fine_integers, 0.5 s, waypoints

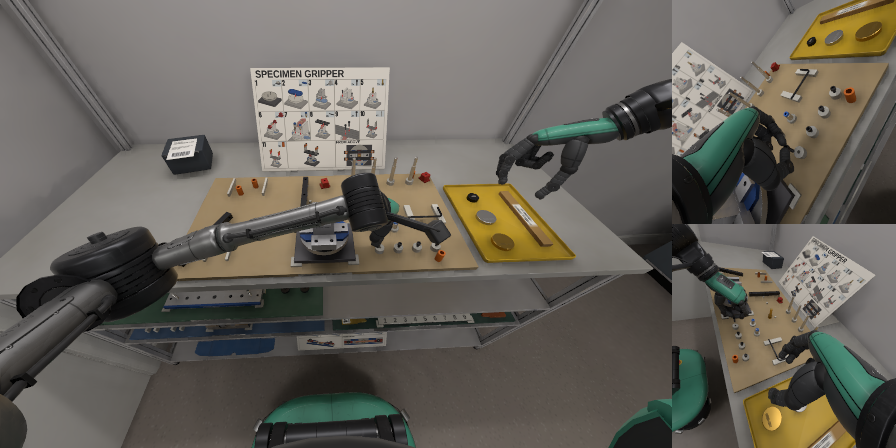R 476 -388 184, -25 25 -94, 71 70 0, 50, tips 15 14 124, 24 79 125, 6 79 125, -10 40 66, -22 40 59. L 456 -123 60, 4 -2 -100, -87 50 -4, 0, tips 18 -36 106, 19 -55 108, 6 -45 63, -10 -43 56, -22 -42 51. Base. Head -3 40. Camera 147 -5 455, 67 -4 -75, -5 -100 1
47636,-38785,18397,-10786,-25898,-1935,4995,1512,1419,12447,2364,7912,12547,605,7915,12540,-979,4024,6586,-2174,3961,5918,45552,-12308,6001,-15620,26980,-521,0,1775,-3576,10593,1893,-5462,10779,620,-4480,6280,-1011,-4312,5583,-2208,-4193,5105,0,0,0,-517,6956

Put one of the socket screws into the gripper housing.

47630,-38778,18409,-10786,-25900,-1934,4970,1510,1416,12449,2364,7897,12545,604,7905,12539,-979,4024,6598,-2160,3962,5923,46628,-5290,15888,-18131,25192,-259,26,1851,-4077,10351,1977,-4995,10527,618,-4483,6271,-1021,-4338,5558,-2171,-4197,5119,-11,-4,0,-517,6949
